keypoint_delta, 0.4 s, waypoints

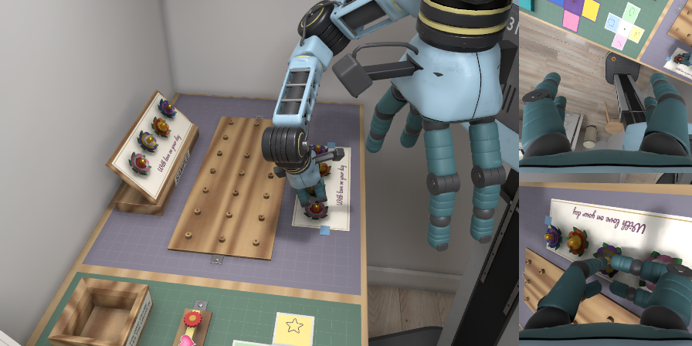R 105 683 825, 32 81 49, 14 47 -87, 2, tips 1 -5 134, 19 13 106, -19 13 105, -19 -12 106. L 140 275 335, 0 100 0, -20 0 98, 112, tips 19 66 131, 19 -66 131, -19 -66 131, -19 66 131. Base. Camera 715, -1 62 78, 100 2 0

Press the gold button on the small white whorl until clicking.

R500490509501505493500500501t501515495i500500500m500500500r500500500 L498500502500499500500499500 B500500500
